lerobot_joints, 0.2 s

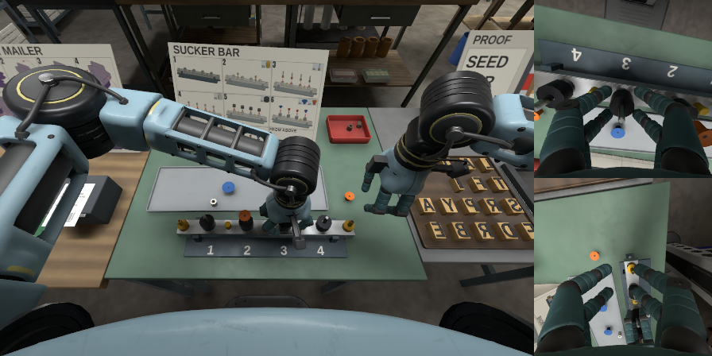R joints 87 72 -82 139 -87 95 74, 329 -224 164, 0 -1 -100, -99 12 0, 28, tips 19 -22 131, 19 22 131, -19 22 131, -19 -22 131. L joints 91 10 -102 112 -94 79 -158, 309 -42 80, 1 1 -100, -15 99 0, 28, tips 18 22 132, 19 -22 131, -19 -22 131, -19 22 131. Torso joints 734. Base. Head 0 57. Camera 123 -2 561, 54 0 -84, 0 -100 0
{"right_j1.pos": 86.9, "right_j2.pos": 72.0, "right_j3.pos": -81.7, "right_j4.pos": 138.9, "right_j5.pos": -86.8, "right_j6.pos": 94.8, "right_j7.pos": 73.8, "right_grip.pos": 25, "right_thumb_x.pos": 18.8, "right_thumb_y.pos": -22.0, "right_thumb_z.pos": 131.2, "right_index_x.pos": 18.6, "right_index_y.pos": 21.9, "right_index_z.pos": 131.0, "right_middle_x.pos": -18.6, "right_middle_y.pos": 22.1, "right_middle_z.pos": 131.2, "right_ring_x.pos": -18.6, "right_ring_y.pos": -22.1, "right_ring_z.pos": 130.8, "left_j1.pos": 91.4, "left_j2.pos": 9.6, "left_j3.pos": -102.2, "left_j4.pos": 112.5, "left_j5.pos": -93.7, "left_j6.pos": 78.7, "left_j7.pos": -158.1, "left_grip.pos": 25, "left_thumb_x.pos": 18.3, "left_thumb_y.pos": 22.3, "left_thumb_z.pos": 131.5, "left_index_x.pos": 18.6, "left_index_y.pos": -22.1, "left_index_z.pos": 131.3, "left_middle_x.pos": -18.6, "left_middle_y.pos": -21.9, "left_middle_z.pos": 131.2, "left_ring_x.pos": -18.6, "left_ring_y.pos": 21.6, "left_ring_z.pos": 131.1, "t1.pos": 734.3, "forward.pos": 0.0, "left.pos": 0.0, "turn_left.pos": 0.0, "pan.pos": -0.1, "tilt.pos": 57.3}

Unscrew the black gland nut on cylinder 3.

{"right_j1.pos": 86.9, "right_j2.pos": 71.8, "right_j3.pos": -81.6, "right_j4.pos": 138.8, "right_j5.pos": -86.8, "right_j6.pos": 94.9, "right_j7.pos": 74.0, "right_grip.pos": 25, "right_thumb_x.pos": 18.8, "right_thumb_y.pos": -21.6, "right_thumb_z.pos": 131.6, "right_index_x.pos": 18.6, "right_index_y.pos": 22.2, "right_index_z.pos": 130.6, "right_middle_x.pos": -18.6, "right_middle_y.pos": 21.7, "right_middle_z.pos": 131.6, "right_ring_x.pos": -18.6, "right_ring_y.pos": -22.5, "right_ring_z.pos": 130.9, "left_j1.pos": 91.4, "left_j2.pos": 10.0, "left_j3.pos": -102.3, "left_j4.pos": 112.9, "left_j5.pos": -93.8, "left_j6.pos": 78.7, "left_j7.pos": -158.2, "left_grip.pos": 25, "left_thumb_x.pos": 18.3, "left_thumb_y.pos": 22.7, "left_thumb_z.pos": 131.5, "left_index_x.pos": 18.6, "left_index_y.pos": -21.7, "left_index_z.pos": 131.4, "left_middle_x.pos": -18.6, "left_middle_y.pos": -22.6, "left_middle_z.pos": 131.4, "left_ring_x.pos": -18.6, "left_ring_y.pos": 21.9, "left_ring_z.pos": 131.2, "t1.pos": 734.3, "forward.pos": 0.0, "left.pos": 0.1, "turn_left.pos": 0.0, "pan.pos": -0.2, "tilt.pos": 57.3}
